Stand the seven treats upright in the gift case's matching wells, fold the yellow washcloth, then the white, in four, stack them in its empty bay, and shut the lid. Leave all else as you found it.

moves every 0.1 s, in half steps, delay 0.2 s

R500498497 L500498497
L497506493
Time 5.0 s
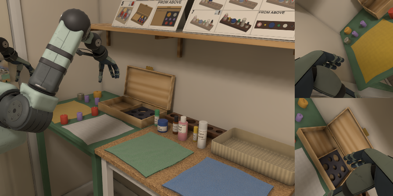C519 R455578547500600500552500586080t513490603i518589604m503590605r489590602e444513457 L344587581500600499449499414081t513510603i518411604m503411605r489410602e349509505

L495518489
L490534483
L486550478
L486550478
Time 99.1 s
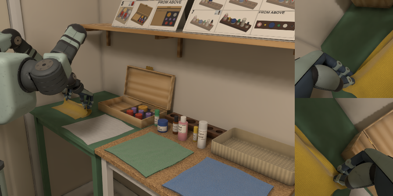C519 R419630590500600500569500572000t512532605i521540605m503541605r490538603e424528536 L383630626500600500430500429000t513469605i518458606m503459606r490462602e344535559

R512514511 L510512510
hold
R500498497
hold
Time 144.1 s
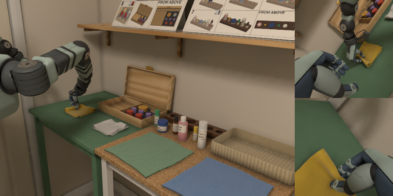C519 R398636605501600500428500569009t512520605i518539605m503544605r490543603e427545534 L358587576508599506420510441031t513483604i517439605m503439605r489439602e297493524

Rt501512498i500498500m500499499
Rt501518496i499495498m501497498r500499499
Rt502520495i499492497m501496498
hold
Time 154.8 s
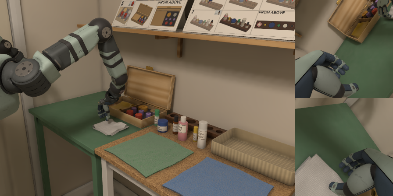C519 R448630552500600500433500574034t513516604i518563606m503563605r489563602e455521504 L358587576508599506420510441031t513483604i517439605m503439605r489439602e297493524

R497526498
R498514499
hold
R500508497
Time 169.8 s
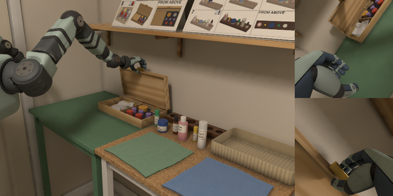C519 R490580601546577545555436554020t513523604i518556605m503556605r489556602e423514521 L358587576508599506420510441031t513483604i517439605m503439605r489439602e297493524

R464510465500498500500t500498500i500503500m500502500r500502500
R467512467500496500500t500496500i500505500m500504500r500504500
R467516467500496500500t500498500i500502500m500502500r500502500
R467520467500494500500t500496500i500504500m500504500r500504500
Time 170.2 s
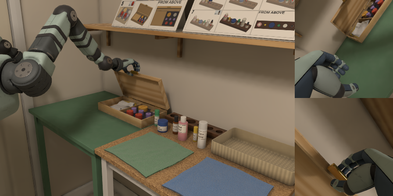C519 R481581593546576545554436554022t513522604i518557605m503557605r489557602e419509519 L358587576508599506420510441031t513483604i517439605m503439605r489439602e297493524

R467528467500492500500t500498500i500502500m500502500r500502500
R469536468500490500500t500495500i500505500m500505500r500505500
R469546468501490498500t500493500i500507500m500507500r500507500
R469552468503490500500t500491500i500508500m500508500r500508500
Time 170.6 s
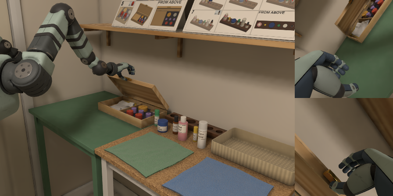C519 R474586586544576548552435556031t513517604i518561605m503561605r489561602e417508518 L358587576508599506420510441031t513483604i517439605m503439605r489439602e297493524

R469558471504490498500t500497500i500501500m500501500r500501500
R472562473505488496500t500497500i500501500m500501500r500501500
R474566474505488496500t500496500i500502500m500502500r500503500
R481566479504490498500
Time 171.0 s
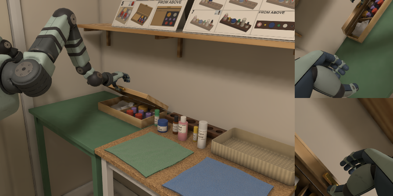C519 R468596580541575552547434559047t512509605i518568605m503568605r489568602e418514523 L358587576508599506420510441031t513483604i517439605m503439605r489439602e297493524

R486562482504492498500
R489556487504492498500
R493550490504492498500t500501500
R493540493t500502500
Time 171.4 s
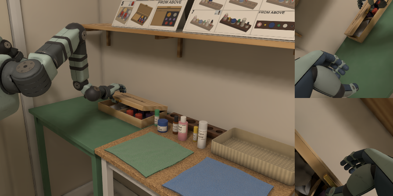C519 R463610576538573557541432561053t513505604i518570605m503570605r489571602e427529528 L358587576508599506420510441031t513483604i517439605m503439605r489439602e297493524

R495534494501496498500t500503500
R496528495t500504500
R496526495500496500500t500504500
Rt500504500
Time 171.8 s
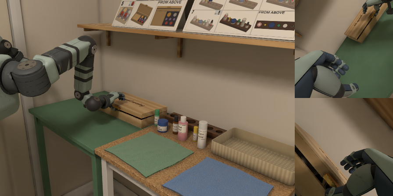C519 R462620575536572560538430561053t513504604i518570605m503570605r489571602e435540529 L358587576508599506420510441031t513483604i517439605m503439605r489439602e297493524

R497504498t500502500
Rt499500500
hold
hold
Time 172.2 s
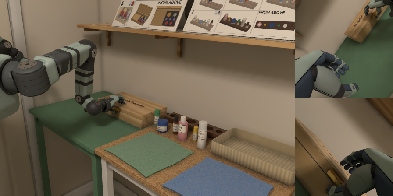C519 R462623575535572560536430562049t513508604i518570605m503570605r489571602e435543530 L358587576508599506420510441031t513483604i517439605m503439605r489439602e297493524

Re501494498
Re510486493
Re516478487
R497498498e514478488
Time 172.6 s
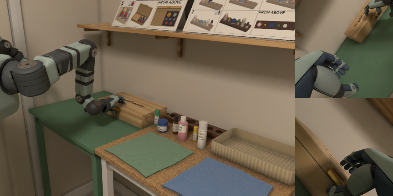C519 R462624575535572560536430562049t512508604i518570605m503570605r489571602e435543530 L358587576508599506420510441031t513483604i517439605m503439605r489439602e297493524

Re510482490
Re505486493
Re501486496
Re501486496
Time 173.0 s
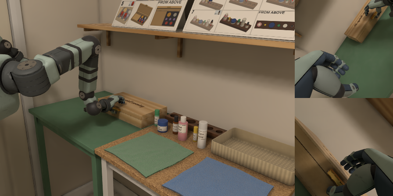C519 R462624575535572560537430562049t512508604i518570605m503570605r489571602e440539526 L358587576508599506420510441031t513483604i517439605m503439605r489439602e297493524

R498498499
Re501490496
R497498498t500499500i500501500m500501500e502488494
R488492489t500496500i500505500m500505500r500504500
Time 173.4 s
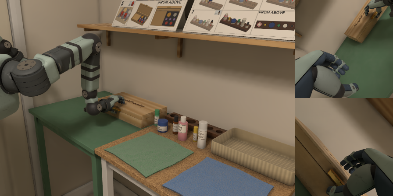C519 R462623575535572560537430562049t512508604i518570605m503570605r489571602e441536525 L358587576508599506420510441031t513483604i517439605m503439605r489439602e297492524

R479480478500498500500t500495500r500505500
R474468474493496503500i500504500m500504500
R473458479485494507500
R478452482477490511500
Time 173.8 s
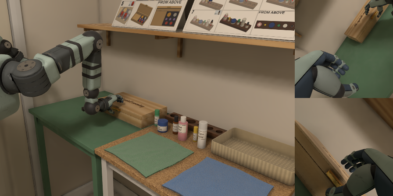C519 R459621572535572560536431562057t512505604i518574605m503574605r489575602e443533523 L358587576508599506420510441031t513483604i517439605m503439605r489439602e297493524

R484448484471488514500e367408508
R489440487469490512500e367420494
R491436489468490514500
R491438489468488514500
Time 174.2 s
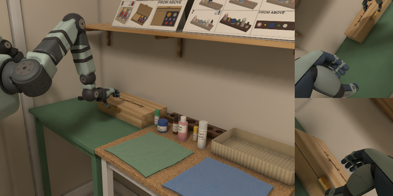C519 R455611569525584548537446576059t512503604i518575605m503575605r489576602e426517523 L358587576508599506420510441031t513483604i517439605m503439605r489439602e297493524

R491442489471488514500
R491452491476490513500
R493464493481492509500
R495482497489496505500
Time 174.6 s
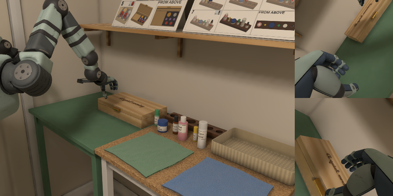C519 R453599566513594530535467588059t512503604i518575605m503575605r489576602e413503513 L358587576508599506420510441031t513483604i517439605m503439605r489439602e297493524

hold
hold
R500498497
hold
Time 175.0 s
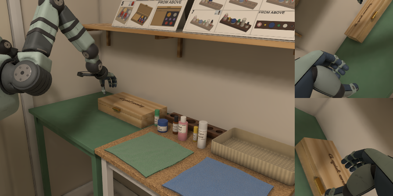C519 R452596566509597524534474590059t512503604i518575605m503575605r489576602e411498509 L358587576508599506420510441031t513483604i517439605m503439605r489439602e297493524

hold
hold
hold
hold
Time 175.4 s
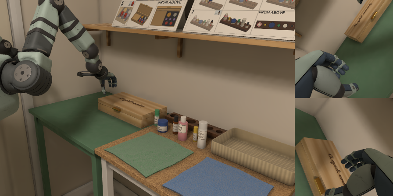C519 R452596565509597524534474590059t512503604i518575605m503575605r489576602e411498509 L358587576508599506420510441031t513483604i517439605m503439605r489439602e297493524

hold
hold
hold
hold
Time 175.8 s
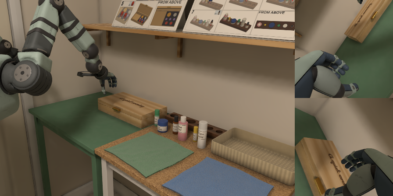C519 R452596565509597524534474590059t512503604i518575605m503575605r489576602e411498509 L358587576508599506420510441031t513483604i517439605m503439605r489439602e297493524

hold
hold
hold
hold
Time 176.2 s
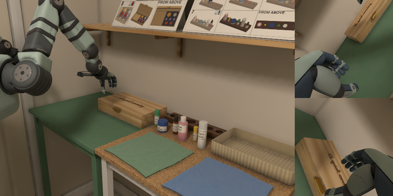C519 R452596565509597524534474590059t512503604i518575605m503575605r489576602e411498509 L358587576508599506420510441031t513483604i517439605m503439605r489439602e297493524

done
